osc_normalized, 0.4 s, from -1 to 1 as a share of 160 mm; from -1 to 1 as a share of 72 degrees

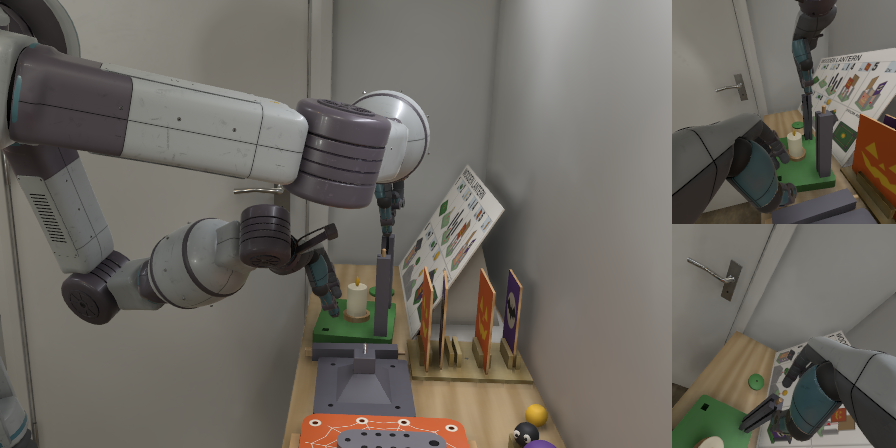R 690 351 1033, 5 4 -100, 38 92 6, 24, tips 21 27 153, 22 89 155, 9 53 87. L 544 192 931, 45 11 -89, -11 -98 -18, 33, tips 22 -31 153, 30 -85 155, 6 -85 154. Base. Camera 335 -972 1414, 17 95 -27, 98 -17 2

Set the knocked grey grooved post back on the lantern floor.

[0.068, -0.330, 0.328, -0.007, 0.012, -0.174, 0.59, 0.000, 0.000, 0.000, 0.000, 0.000, 0.000, 0.000, 0.007, 0.012, 0.046, -0.118, -0.216, -0.018, 0.090, 0.008, 0.43, 0.000, 0.000, 0.000, 0.000, 0.000, 0.000, 0.000, 0.000, 0.000, 0.000, 0.000, 0.000]
